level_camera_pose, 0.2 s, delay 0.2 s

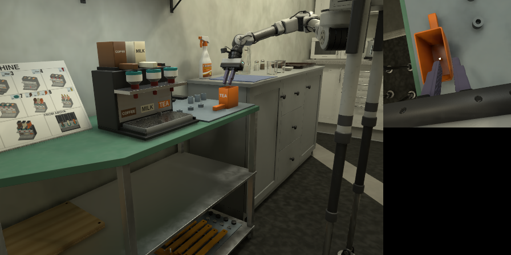R 176 174 1447, -31 86 -40, -78 1 62, 20. Base. Camera 1103, -1 27 96, 100 3 0
R544543612469586460422501562020 B500500500

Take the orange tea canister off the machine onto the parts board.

R544549612469586460422500562020
